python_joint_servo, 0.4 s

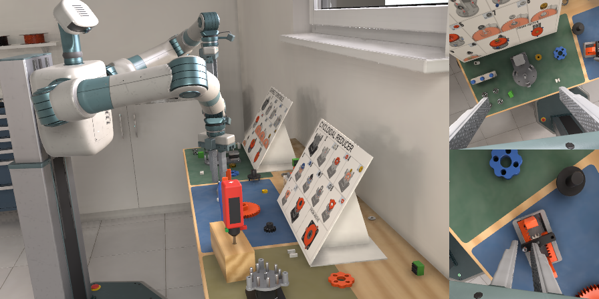R joints 102 13 -117 108 94 -64 33, 520 0 36, 0 0 -100, 85 -53 0, 24. L joints 111 59 -83 117 112 -106 63, 484 321 311, 0 -1 -100, 1 -100 1, 128. Torso joints 635. Base. Camera 716 -1596 606, -10 96 -28, 99 9 -6
right.servo_j([1.776, 0.222, -2.036, 1.877, 1.643, -1.113, 0.578])
right.gripper.move(0.024)
left.servo_j([1.940, 1.022, -1.454, 2.039, 1.948, -1.854, 1.093])
left.gripper.move(0.128)
torso.move(0.635)
base.move(0.000, 0.000, 0.000)

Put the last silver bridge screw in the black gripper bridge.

right.servo_j([1.836, 0.250, -2.033, 1.981, 1.660, -1.112, 0.664])
left.servo_j([1.941, 1.021, -1.453, 2.039, 1.949, -1.855, 1.094])
